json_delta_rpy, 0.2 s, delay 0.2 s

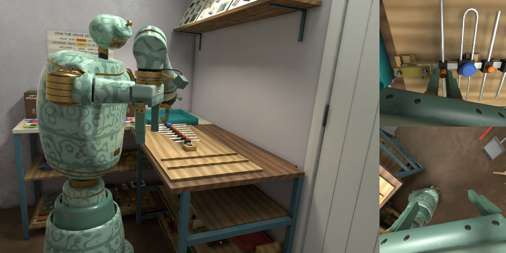R 412 -390 271, 0 0 -100, 0 -100 0, 110. L 228 629 98, 0 0 -100, 27 -96 0, 15. Base. Camera 597 -1003 440, -13 97 -23, 99 14 6

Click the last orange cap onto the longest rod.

{"left": {"position": {"x": -0.6, "y": -0.3, "z": -4.8}, "grip": 0.00}}
